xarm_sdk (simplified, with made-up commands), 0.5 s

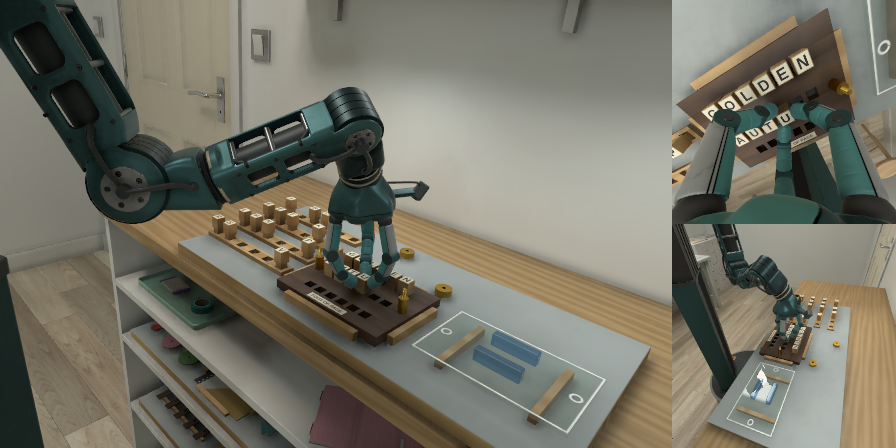R 240 -407 66, -6 -10 -99, -100 8 5, 18, tips 0 -17 152, 15 9 152, -15 9 152. Base. Camera -396 -437 402, 92 11 -37, 14 -99 6
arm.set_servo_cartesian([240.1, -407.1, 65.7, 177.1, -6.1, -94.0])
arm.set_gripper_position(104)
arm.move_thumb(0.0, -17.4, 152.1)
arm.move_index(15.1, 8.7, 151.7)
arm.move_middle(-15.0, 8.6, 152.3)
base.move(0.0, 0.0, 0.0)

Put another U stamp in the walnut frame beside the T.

arm.set_servo_cartesian([240.1, -407.1, 63.7, 177.2, -6.2, -94.0])
arm.set_gripper_position(142)
arm.move_thumb(0.0, -20.1, 152.2)
arm.move_index(17.8, 10.1, 151.7)
arm.move_middle(-17.7, 10.1, 152.5)
